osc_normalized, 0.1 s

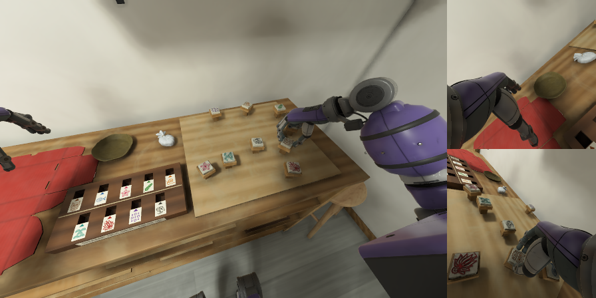R 447 -324 870, -1 7 -100, 82 57 3, 30, tips 15 23 124, 24 68 125, 7 68 125, -10 43 55. L 549 374 953, 0 0 -100, -99 17 0, 96, tips 15 12 123, 21 -106 124, 4 -106 125, -13 -107 122. Base. Head -16 50. Camera 181 -22 1229, 62 -18 -77, -28 -96 0

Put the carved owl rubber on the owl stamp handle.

[0.000, 0.000, 0.000, 0.000, 0.000, 0.000, 0.34, 0.000, 0.000, 0.000, 0.000, 0.000, 0.000, 0.000, 0.000, 0.000, 0.000, 0.000, 0.000, 0.000, 0.000, 0.000, 0.000, 0.000, 0.000, -1.00, 0.000, 0.000, 0.000, 0.000, 0.000, 0.000, 0.000, 0.000, 0.000, 0.000, 0.000, 0.000, 0.000, 0.000, 0.000, 0.000, 0.000]
